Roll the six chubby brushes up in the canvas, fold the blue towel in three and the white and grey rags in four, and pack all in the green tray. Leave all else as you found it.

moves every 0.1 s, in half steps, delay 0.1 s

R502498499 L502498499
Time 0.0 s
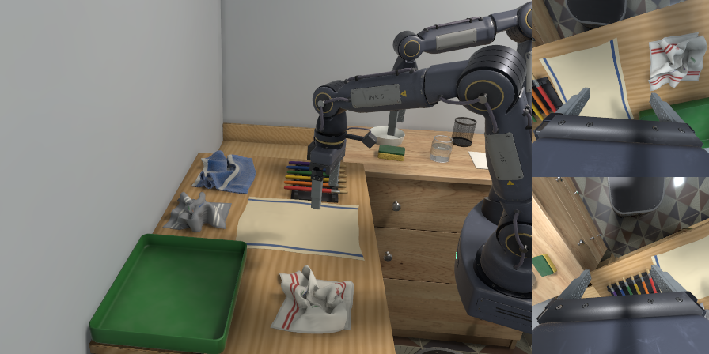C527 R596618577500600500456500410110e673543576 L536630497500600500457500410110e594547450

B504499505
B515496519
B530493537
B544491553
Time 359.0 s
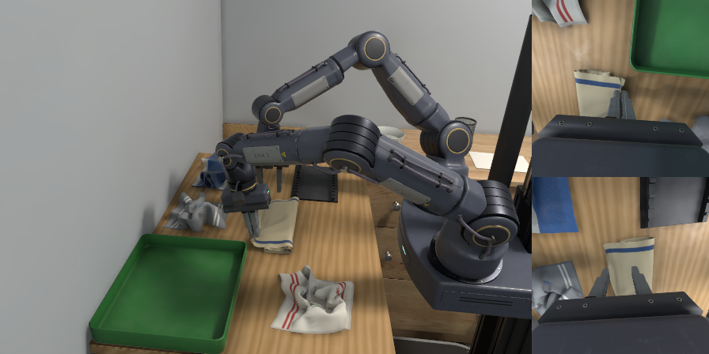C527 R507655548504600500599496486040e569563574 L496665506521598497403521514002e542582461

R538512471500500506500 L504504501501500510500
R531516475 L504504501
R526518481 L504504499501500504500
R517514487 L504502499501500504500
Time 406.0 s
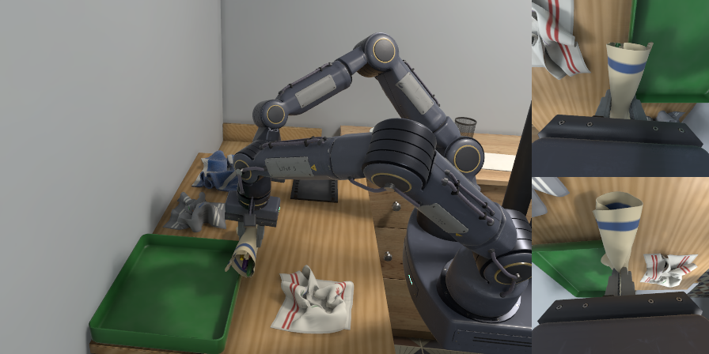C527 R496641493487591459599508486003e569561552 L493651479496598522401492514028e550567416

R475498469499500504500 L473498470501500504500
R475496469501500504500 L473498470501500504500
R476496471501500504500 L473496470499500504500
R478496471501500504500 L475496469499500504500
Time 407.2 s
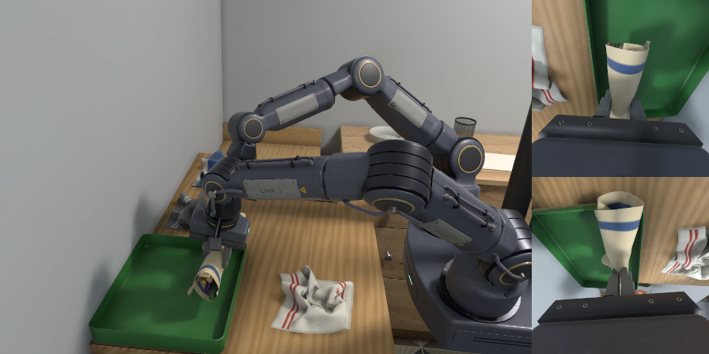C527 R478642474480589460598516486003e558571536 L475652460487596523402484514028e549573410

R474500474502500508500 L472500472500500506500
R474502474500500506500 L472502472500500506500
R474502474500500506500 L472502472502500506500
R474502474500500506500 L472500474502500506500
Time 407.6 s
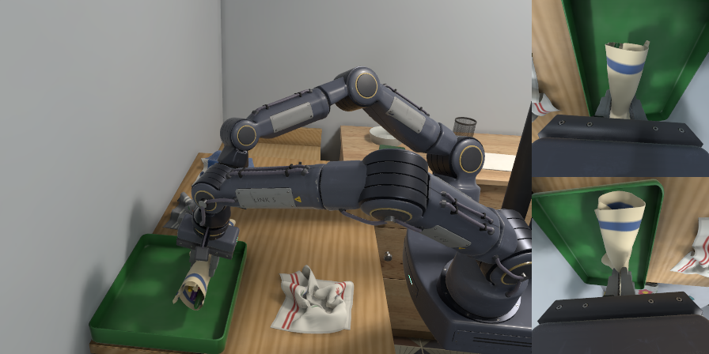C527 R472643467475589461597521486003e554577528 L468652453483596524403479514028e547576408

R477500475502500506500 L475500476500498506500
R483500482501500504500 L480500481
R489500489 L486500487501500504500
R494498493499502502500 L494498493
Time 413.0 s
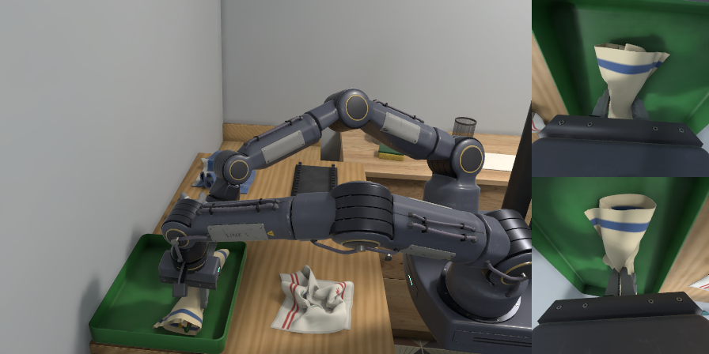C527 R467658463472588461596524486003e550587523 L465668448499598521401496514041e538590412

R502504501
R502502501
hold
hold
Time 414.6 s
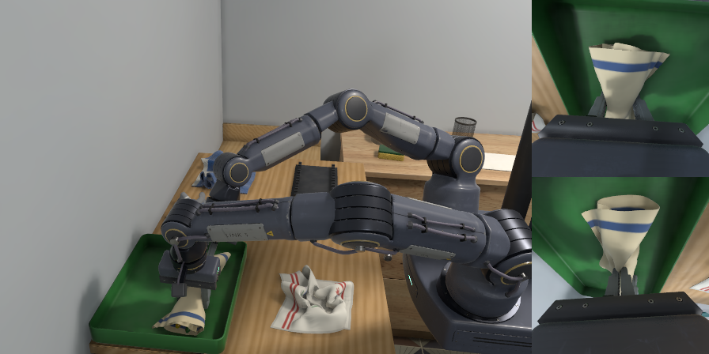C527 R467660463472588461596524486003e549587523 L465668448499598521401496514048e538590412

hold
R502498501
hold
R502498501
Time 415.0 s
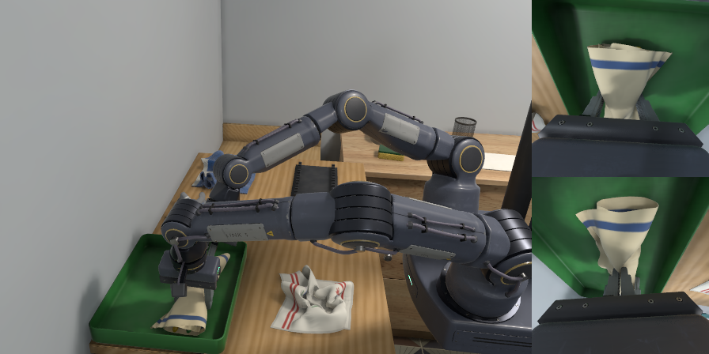C527 R467661463472588461596524486003e549588523 L465668448499598521401496514054e538590412

hold
L502498501500500500512
hold
R502500501
R503504503
R503504503
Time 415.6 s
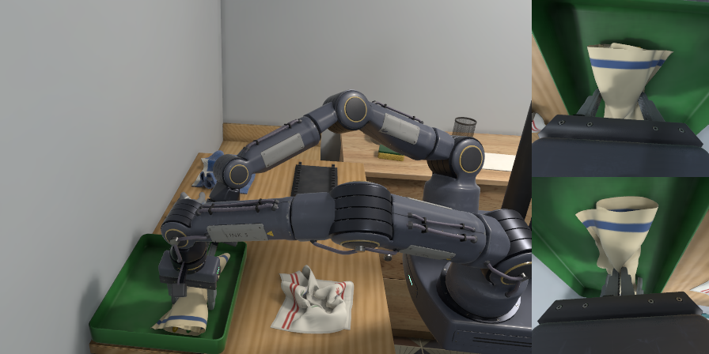C527 R467661463472588461596524486003e549588523 L465668448499598521401496514066e538590412

R503504503
hold
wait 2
L501496502500500500508
L502494501
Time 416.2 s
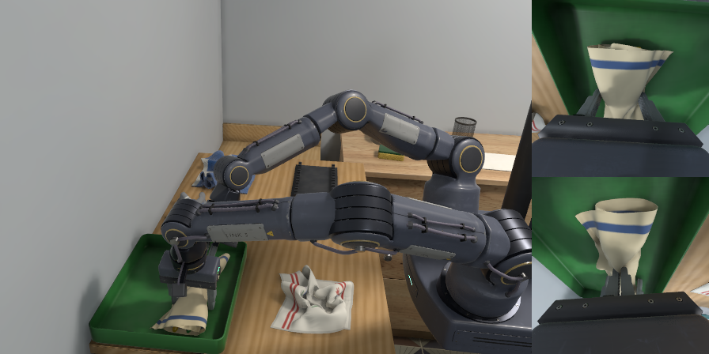C527 R467662463472588461596525486003e549588524 L465668448499598521401496514066e537590412

R502502501 L502492501
L502490501
L502486499
L502484499
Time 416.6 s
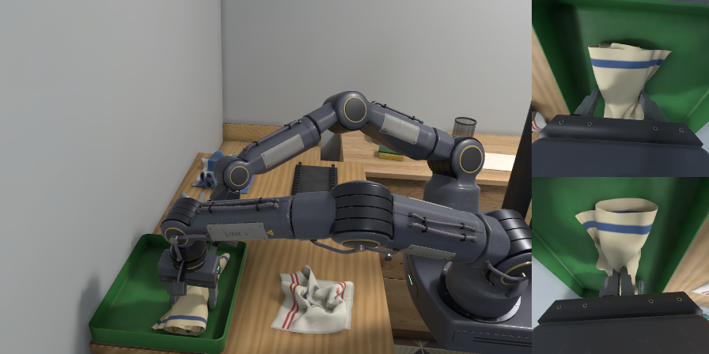C527 R467662463472588461596525486003e549588524 L465667448499598521401496514074e538590412

L502484499
L502484501
L502476499
R502504501 L503468497
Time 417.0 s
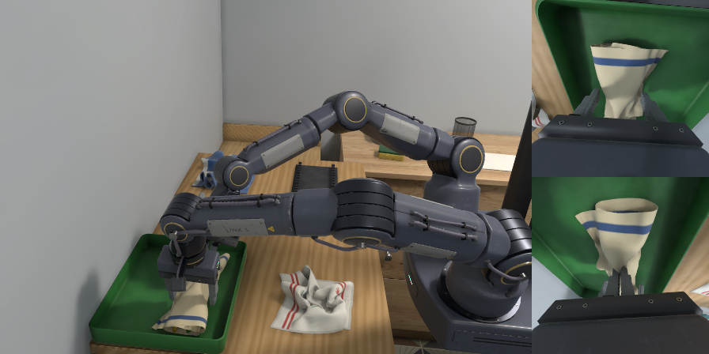C527 R467662463472588461596525486003e549588524 L465664448500598521401496514074e538588412

L503456495
L504450493
L504450493
L505458495
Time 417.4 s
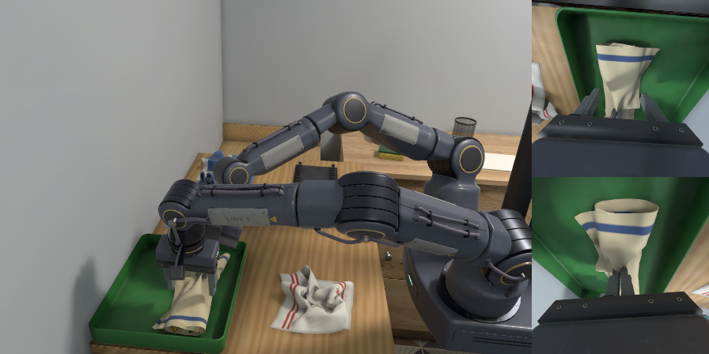C527 R467662463472588461596524486003e549588523 L465656446499598521401496514074e540585412

L503472497
L502480499
R502500501
hold
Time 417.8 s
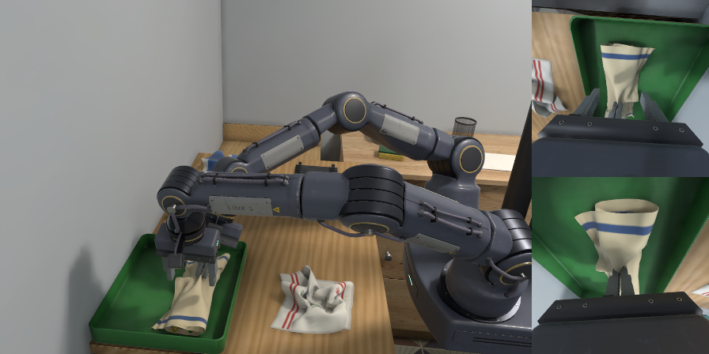C527 R467662463472588461596524486003e549588523 L465650445499598521401496514074e541583412

L502498501
hold
R502500501500500500519
hold
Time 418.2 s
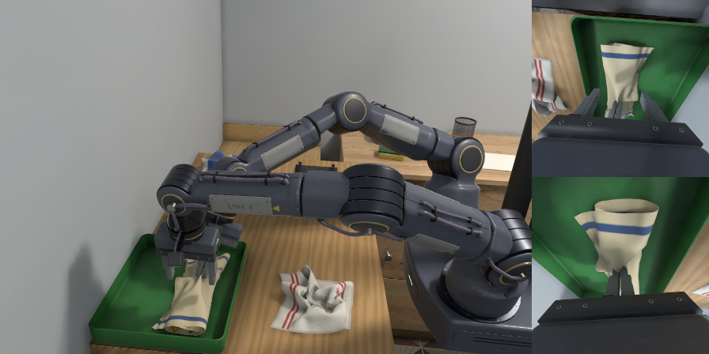C527 R467662463472588461596524486003e549588523 L465649445500598521401496514074e541583412

hold
hold
hold
hold
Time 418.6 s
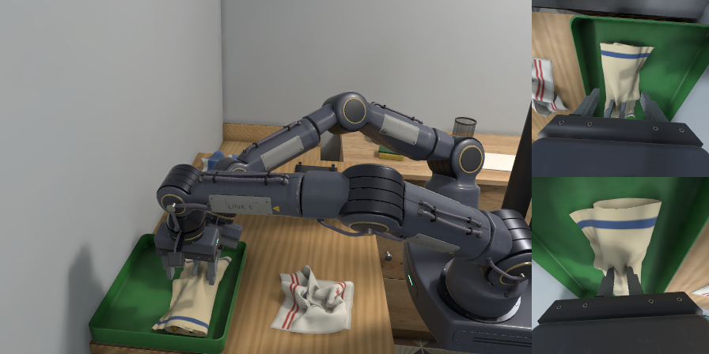C527 R467663463472588461596524486022e549589523 L465649445500598521401496514074e541583412

hold
hold
hold
hold
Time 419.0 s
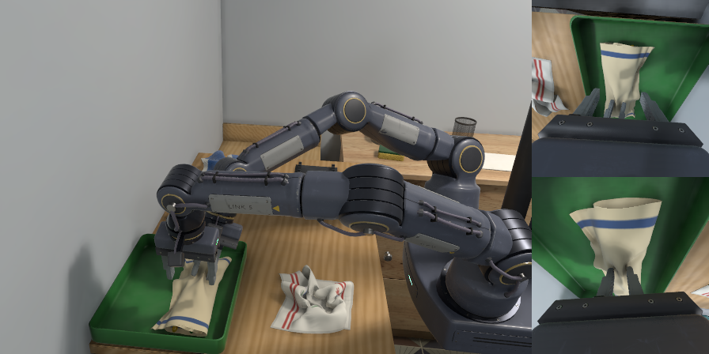C527 R467663463472588461596524486022e549589523 L465649445500598521401496514074e541583412

R503494503
R503492503
R504488505
R506484507
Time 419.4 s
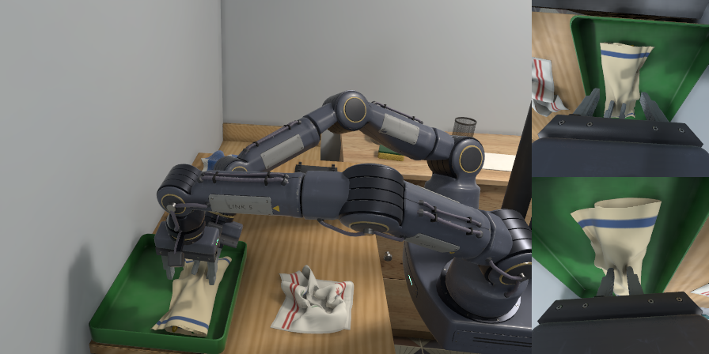C527 R467662463472588461596524486022e549588524 L465649445500598521401496514074e541583412

R507476511
R509472512
R512462520502500499500
R516452527506502498500
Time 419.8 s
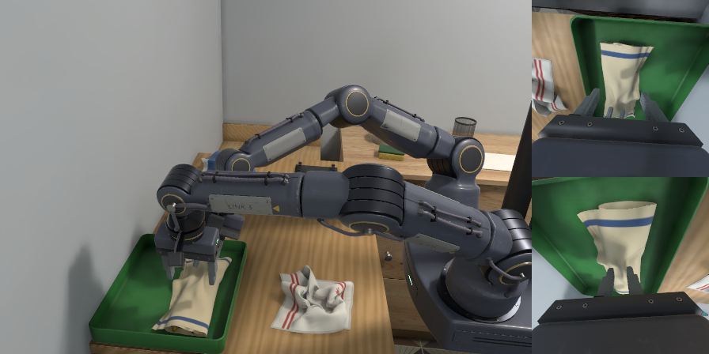C527 R468657465472588462596524486022e550585525 L465649445500598521401496514074e541583412

R516452529506502500500
R515458525506502500500
R511472518
R507482511
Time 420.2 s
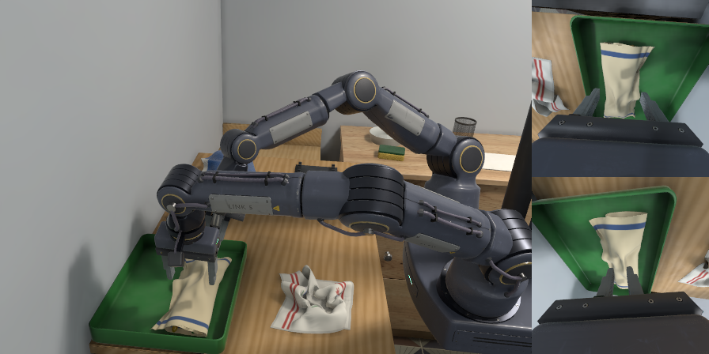C527 R471648470472590466596525486022e554577528 L465649445500598521401496514074e541583412

hold
R503496503
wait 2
R505498511502500499508 L502498501500498500526
R509496525504500499500 L502498501498494499500
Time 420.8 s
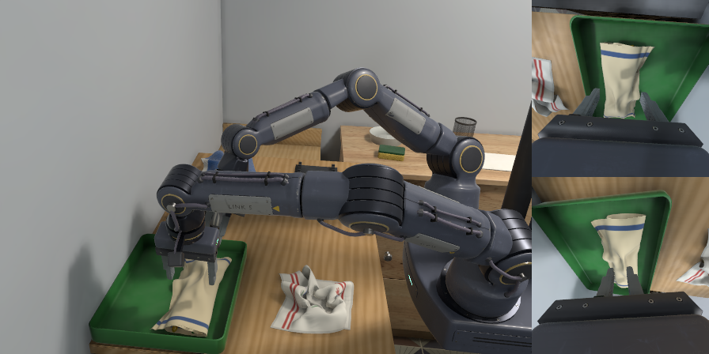C527 R471647471472590466596524486022e555576529 L465649445500598521401496514074e541583412

R513492548505500496500 L501498504497488497500
R519490569507500496500 L502498508497482497500
R522488589511500495500 L502498508497476497500
R527488600513498494500 L502496506495472495500
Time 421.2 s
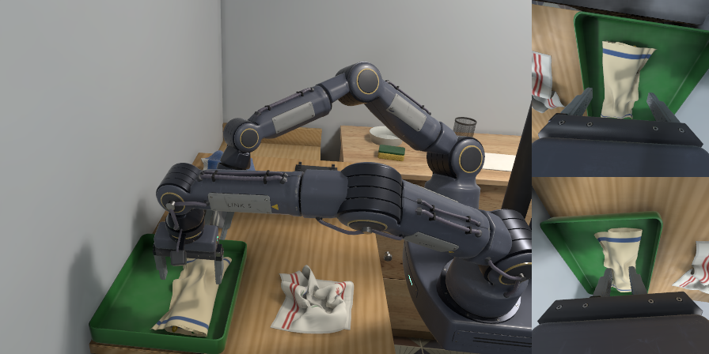C527 R474646482474592470596523487030e558571536 L465650446500598520400499504100e541582414

R528488604513498494500 L500498506495472495500e491508513
R527488609513500494500 L499500511495470495500
R526488605512500492500 L501500510496472495500
R525488607514500492500 L501500510496472495500
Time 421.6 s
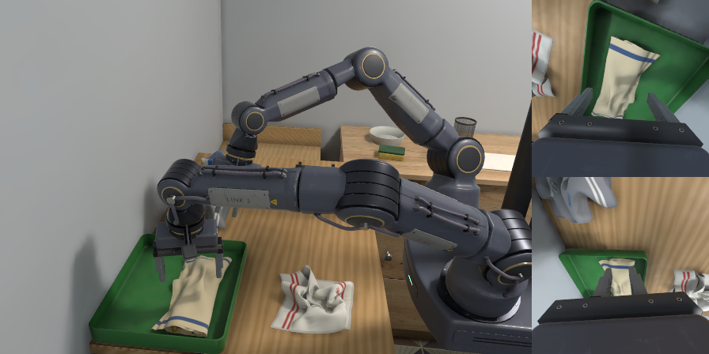C527 R479644501478595478597520489030e562566543 L464650447499599516401502486100e540583416

R524492610515498494500 L500504508495468495500
R519496609515496494500 L501504510495466495500
R517500607515496494500 L501502510495466497500
R513502610517498495500 L500504508497464497500
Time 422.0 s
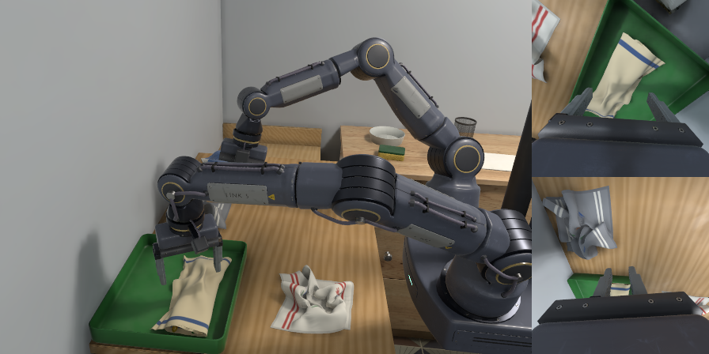C527 R484642526483598488598516493030e567563553 L464650449500599513408505461100e539583420

R513502610517498495500 L501504510497462497500
R513504608517498493500 L500504508495464497500
R512502606517496493500 L499504511495464497500
R513502610517496495500 L499504511495464497500
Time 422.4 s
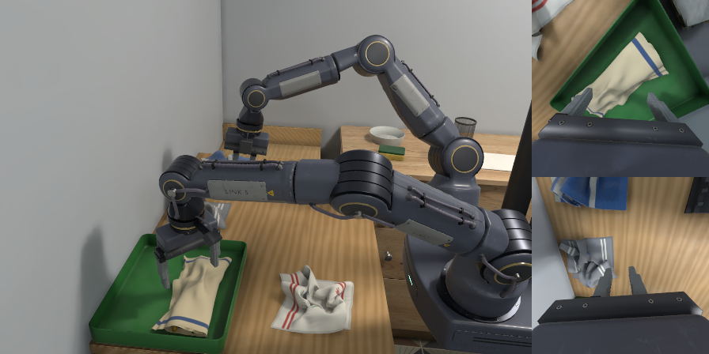C527 R487643549488599500599512497030e569563559 L464652451499600509422505438100e539582423

R513502608515498496500 L501506510495464497500
R513502608515498496500 L501506510495464497500
R513502608517496495500 L500508508497464497500
R510504607517496495500 L502506508497464497500
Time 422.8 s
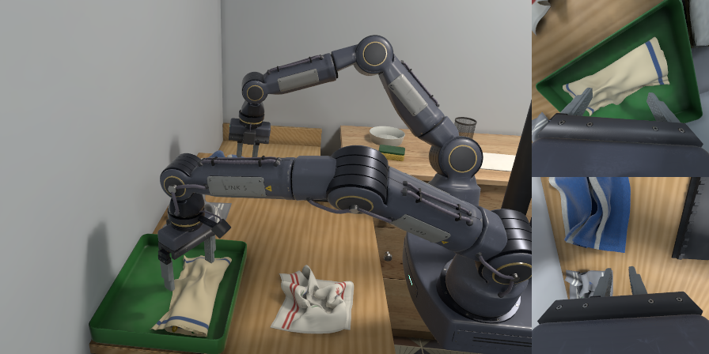C527 R489644569491599509600510500030e570564563 L463653453499600506439504421100e538583426

R510508607515496496500 L502506508495466497500
R507512610515496496500 L500508508496468499500
R504516605515496496500 L500512508498472499500
R499522604517494495500 L500516508498476499500
